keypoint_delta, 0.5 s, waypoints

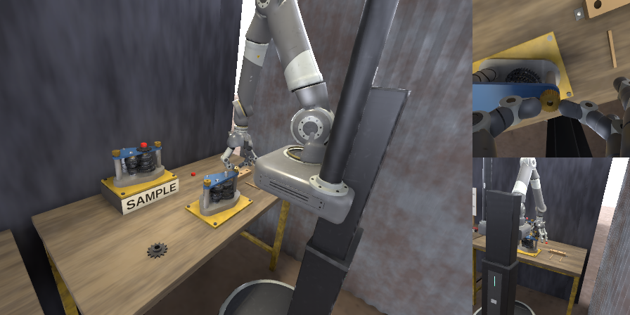R 42 419 915, 0 100 -1, 88 0 48, 21, tips 0 -25 158, 30 95 177, 0 20 160, -30 95 176. Base. Camera 589, 3 37 93, 100 -9 0

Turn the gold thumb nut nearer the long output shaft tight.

R500501500514500533486500465t500506497i500500500m500492496r500500500 B500500500
